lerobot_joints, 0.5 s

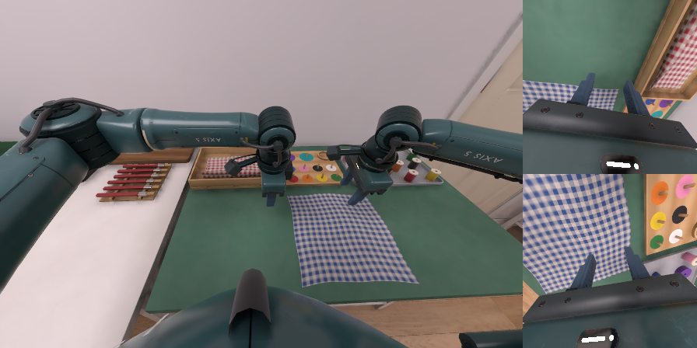R joints 93 63 -90 121 -97 86 -32, 424 -254 90, 20 -1 -98, 98 1 20, 51. L joints 95 9 -92 98 -97 88 -1, 428 -39 91, 20 0 -98, 98 0 20, 51. Torso joints 281. Base. Camera 113 -3 437, 75 -3 -66, -4 -100 0
{"right_j1.pos": 93.3, "right_j2.pos": 63.3, "right_j3.pos": -90.2, "right_j4.pos": 121.5, "right_j5.pos": -97.4, "right_j6.pos": 85.7, "right_j7.pos": -31.9, "right_grip.pos": 46, "left_j1.pos": 95.3, "left_j2.pos": 9.3, "left_j3.pos": -92.3, "left_j4.pos": 98.2, "left_j5.pos": -96.8, "left_j6.pos": 87.8, "left_j7.pos": -1.0, "left_grip.pos": 46, "t1.pos": 281.4, "forward.pos": 0.0, "left.pos": 0.0, "turn_left.pos": 0.0}

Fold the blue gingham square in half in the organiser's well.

{"right_j1.pos": 89.7, "right_j2.pos": 75.1, "right_j3.pos": -91.4, "right_j4.pos": 122.7, "right_j5.pos": -93.3, "right_j6.pos": 86.8, "right_j7.pos": -42.4, "right_grip.pos": 46, "left_j1.pos": 90.9, "left_j2.pos": -2.0, "left_j3.pos": -92.3, "left_j4.pos": 90.0, "left_j5.pos": -92.6, "left_j6.pos": 87.9, "left_j7.pos": 1.9, "left_grip.pos": 46, "t1.pos": 281.4, "forward.pos": 0.0, "left.pos": 0.0, "turn_left.pos": 0.0}
